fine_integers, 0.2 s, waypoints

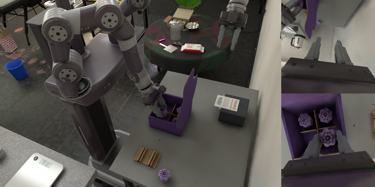R 358 -27 94, 45 1 -89, -1 -100 -1, 45. L 562 157 366, -1 -71 -71, 100 0 -1, 40. Base. Camera 632 -629 868, -37 60 -70, 89 44 -10
35771,-2689,9431,-30459,144,-7224,4547,56157,15673,36615,17630,17608,-7396,3970,0,0,0

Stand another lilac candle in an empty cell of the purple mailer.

35668,-2734,6850,-30447,102,-7231,4367,56130,15672,36616,17632,17614,-7406,3970,-18,16,0
